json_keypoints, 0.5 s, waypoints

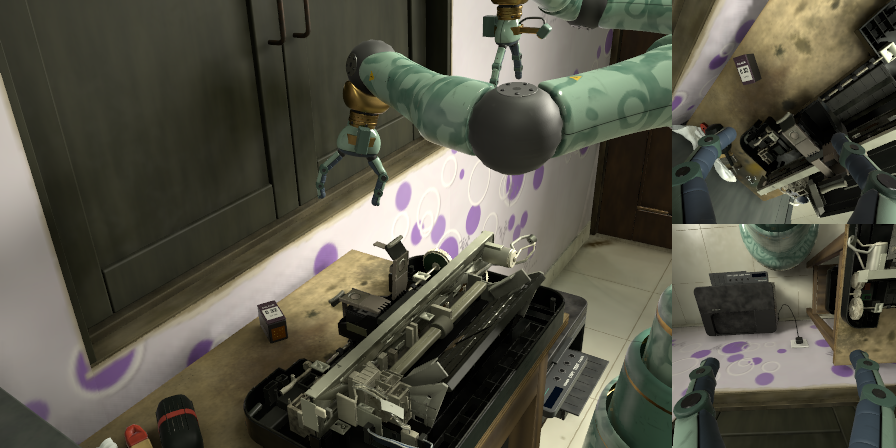R 358 9 295, 0 0 -100, 0 100 0, 83, tips 0 -50 96, 0 49 97. L 429 348 212, 13 22 -97, -73 -64 -25, 63, tips 0 37 96, 0 -37 97. Camera -52 966 560, 57 -69 -44, -79 -60 -7
{"right": {"points": [358.0, 9.4, 414.9, 357.9, -42.6, 295.0, 357.9, 60.6, 294.7], "thumb": [0.0, -49.5, 96.4], "index": [0.0, 49.0, 96.9]}, "left": {"points": [413.6, 320.6, 328.3, 398.6, 320.8, 202.1, 459.1, 374.3, 222.6], "thumb": [0.0, 37.4, 96.1], "index": [0.0, -36.8, 96.5]}}

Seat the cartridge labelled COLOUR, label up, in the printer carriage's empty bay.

{"right": {"points": [358.1, 9.2, 412.2, 358.1, -42.6, 292.3, 358.1, 60.6, 292.1]}, "left": {"points": [447.8, 335.6, 256.2, 429.6, 373.8, 136.4, 509.1, 387.9, 157.9], "thumb": [0.0, 37.3, 95.9], "index": [0.0, -37.1, 96.5]}}
